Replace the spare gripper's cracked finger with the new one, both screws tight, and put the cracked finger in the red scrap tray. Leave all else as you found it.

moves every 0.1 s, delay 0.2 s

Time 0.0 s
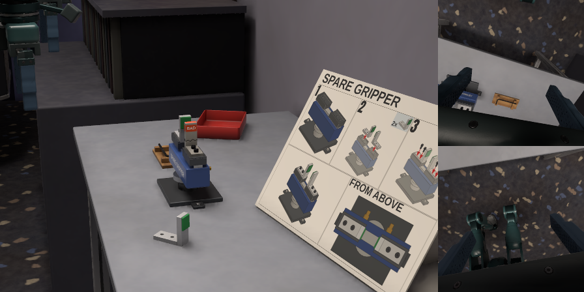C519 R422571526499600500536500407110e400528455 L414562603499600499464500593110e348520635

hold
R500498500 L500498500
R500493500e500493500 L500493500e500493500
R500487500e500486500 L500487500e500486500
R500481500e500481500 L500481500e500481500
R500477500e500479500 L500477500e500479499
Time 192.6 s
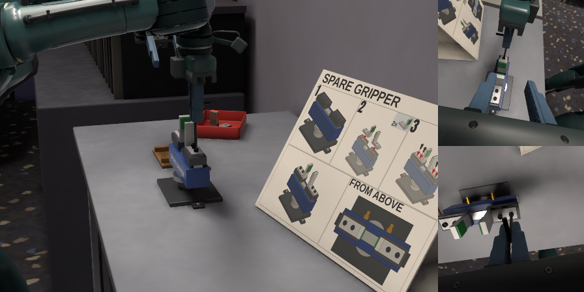C519 R490591566500600500534500406005e487526491 L476570601522558421404500472042e392537666

R499502498500559500500
R499502499500559500500
R499502499500559500500
R499502499500558500500
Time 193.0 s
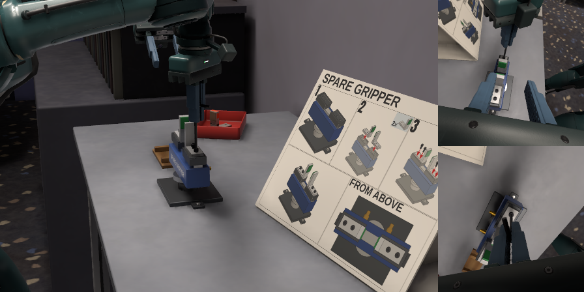C519 R490591565500600500448500415005e486523491 L476570601522558421404500472042e392537666

R499502500500558500500
R499502500500558500500e497490503
R499502500500559500500
R499502500500559500500
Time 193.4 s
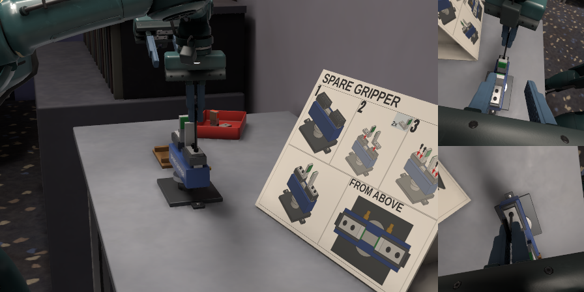C519 R490591565500600500400500498005e485520491 L476570601522558421404500472042e392537666

R499502501500558500500
R499502501500558500500e495488505
R499502501500558500500
R500502501500559500500
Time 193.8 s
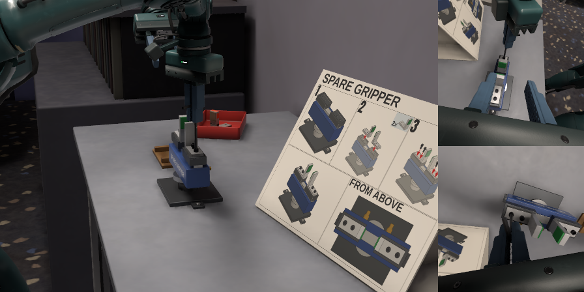C519 R489591565500600500436500576005e484516493 L476570601522558421404500472042e392537666

R500502501500559500500
R500502501500558500500
R500502501500557500500e493488507
R501502500501559500500
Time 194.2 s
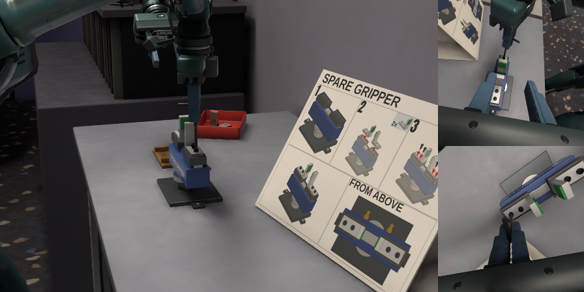C519 R489591565500600500519500598005e482511495 L475570601522558421404500472042e392537666

R501502500501559500500
R501502500500554500500
R501502500499533501500
R500502500499511500500
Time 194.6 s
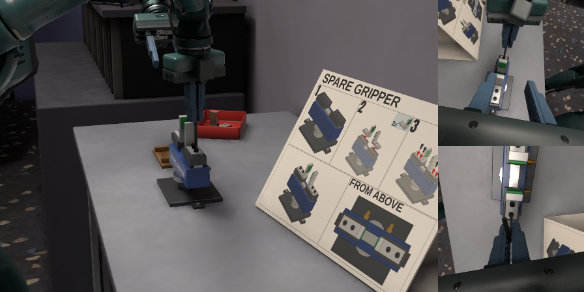C519 R490592566500600501588500547005e479505497 L475570601522558421404500472042e392537666

R500502500500502500500
hold
R500501500500499500500
R500498500500494500500
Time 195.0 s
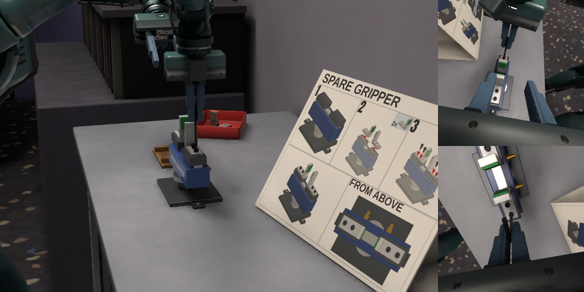C519 R490592566500600500598500519005e477504499 L475570601522558421404500472042e392537666

R500494500500485500500
R499494500500467500500
R499498499500451500500
R500500499499444500500
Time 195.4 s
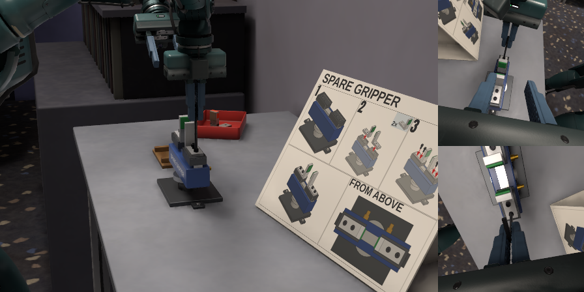C519 R490590566500600500596500529005e478504498 L476570601522558421404500472042e392537666

R500500500500442499500
R499500500500442499500e505508495
R499500499500442500500
R500499499499442500500
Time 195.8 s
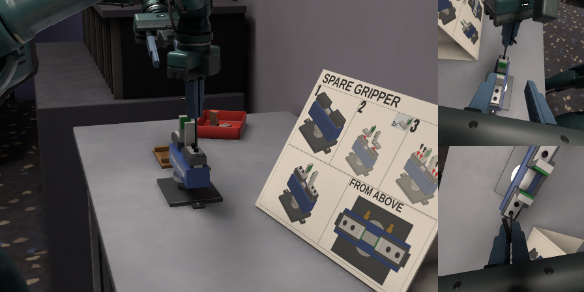C519 R490590566500600500544500590005e481509495 L476570601522558421404500472042e392537666

R500500498499443500500
R500500499500443500500
R501500499500441500500
R501500499500441500500
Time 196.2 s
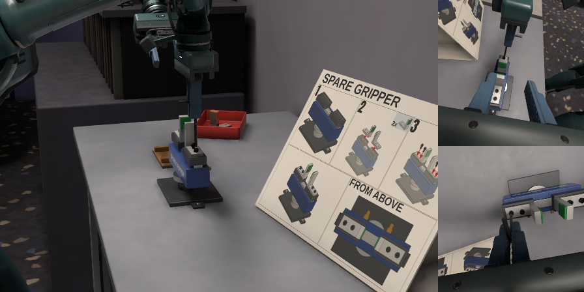C519 R489590565500600499458501591005e483513493 L476570601522558421404500472042e392537666

R501500500500442500500e502507498
R500500500499442500500
R501499500499442500500
R501500500500442500500
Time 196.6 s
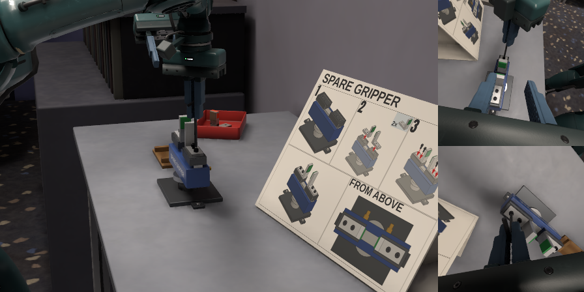C519 R490590565500600500403500524005e485518491 L476570601522558421404500472042e392537666

R501501500500442500500
R501500500500442500500
R501500501500442500500e501504500
R501500501499442500500
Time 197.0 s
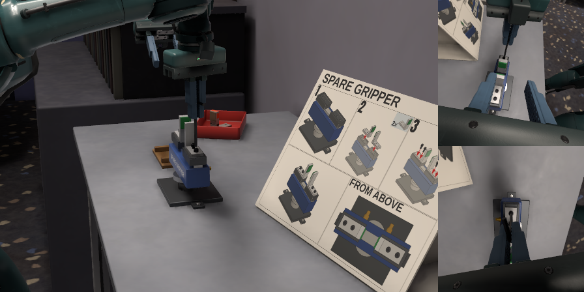C519 R490590565500600500420500440005e486522490 L476570601522558421404500472042e392537666

R500499501499442500500
R500500501500442500500
R500500501500443500500
R499500501499449500500
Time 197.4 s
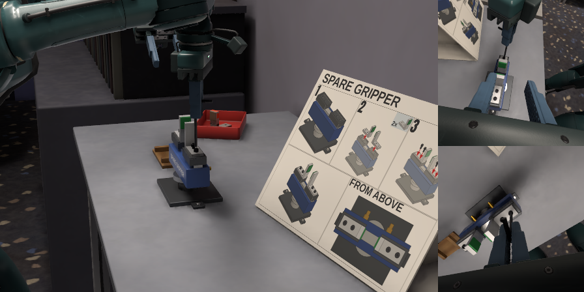C519 R490589565500600500497500400005e486524490 L476570601522558421404500472042e392537666

R500501501499458500500
R500502500500475500500
R500503500
R500502500500499500500
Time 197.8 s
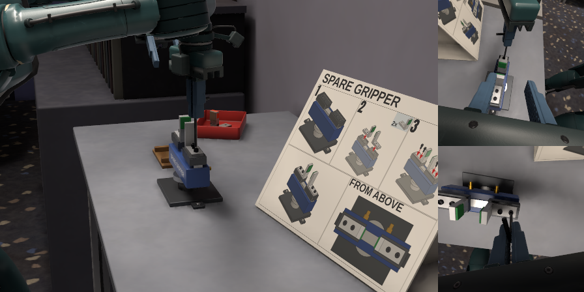C519 R490589566500600500567500426005e487527491 L476570601522558421404500472042e392537666

hold
hold
hold
R500501501
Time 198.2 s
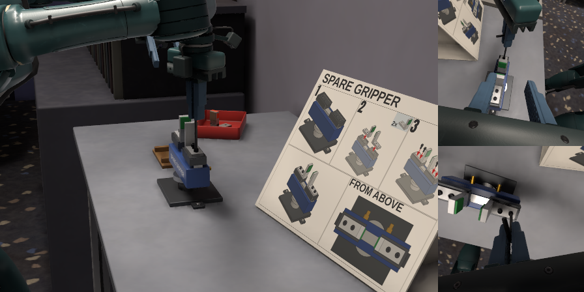C519 R490590566500600500573500431005e487528491 L476570601522558421404500472042e392537666

R500503501
R500505500
R500504500
hold
R500501500500499500500
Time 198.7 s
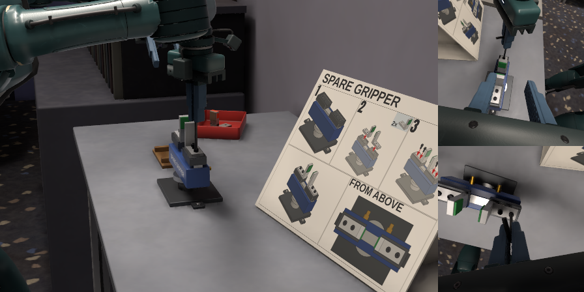C519 R490591566500600500573500431005e487529491 L476570601522558421404500472042e392537666

hold
hold
R500501500500525500500e499494500
R500501499500550500500
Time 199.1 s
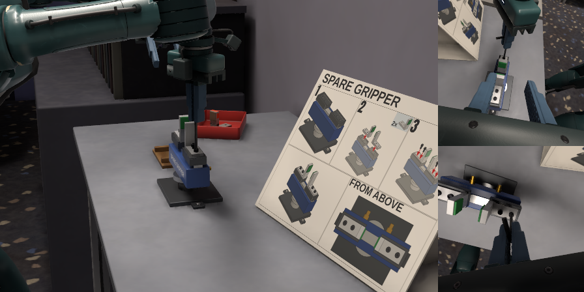C519 R490591566500600500573500432005e487529491 L476570601522558421404500472042e392537666

R500501499500558500500
R500501499501557500500
R500501499501558500500
R499501499500558500500
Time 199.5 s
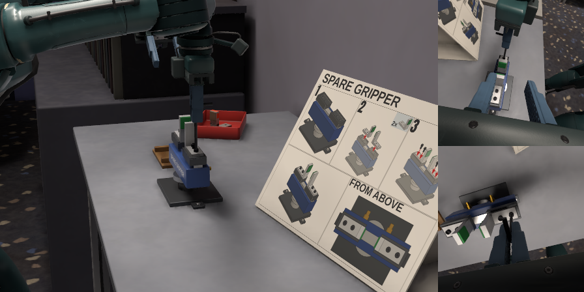C519 R490591566500600500511500401005e487526491 L476570601522558421404500472042e392537666

R499501499500559500500e498491501
R499501499501558500500
R499501499501558500500
R499501500500558501500
